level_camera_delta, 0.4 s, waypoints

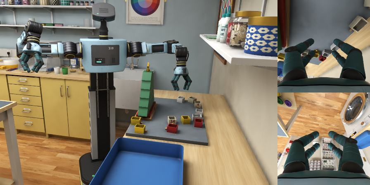R -547 236 1121, 1 91 -42, 100 0 2, 22, tips 18 -19 131, 19 20 131, -19 19 131, -19 -19 131. L 277 379 1337, 4 98 -20, 96 2 28, 48, tips 19 32 131, 19 -32 131, -19 -32 131, -19 32 131. Base. Camera 1417, 1 30 95, 100 -2 0

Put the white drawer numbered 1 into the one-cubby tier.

R500500500500500500501r500500500 L613585445498565499499t500500500i500500500m500500500r500501500 B500500500
